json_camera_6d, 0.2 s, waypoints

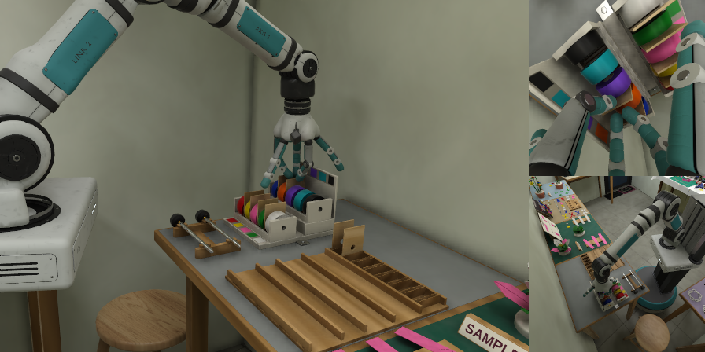R 74 -5 1208, 0 94 35, -52 -30 80, 13, tips 0 -14 147, 106 -35 135, 9 12 146, -9 12 147, -104 -34 136. Base. Camera 448, 4 -96 -28
{"arm": {"position": [0.074, -0.005, 1.208], "rotation": [-0.856, 0.183, -0.483, -0.517, -0.301, 0.802], "gripper": 0.013, "thumb": [0.000, -0.014, 0.147], "index": [0.106, -0.035, 0.135], "middle": [0.009, 0.012, 0.146], "ring": [-0.009, 0.012, 0.147], "little": [-0.104, -0.034, 0.136]}, "base": [0.000, 0.000, 0.000]}

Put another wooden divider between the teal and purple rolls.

{"arm": {"position": [0.076, -0.022, 1.201], "rotation": [-0.856, 0.182, -0.483, -0.517, -0.301, 0.802], "gripper": 0.014, "thumb": [0.000, -0.015, 0.147], "index": [0.110, -0.036, 0.131], "middle": [0.009, 0.012, 0.146], "ring": [-0.009, 0.012, 0.146], "little": [-0.110, -0.036, 0.131]}, "base": [0.000, 0.000, 0.000]}
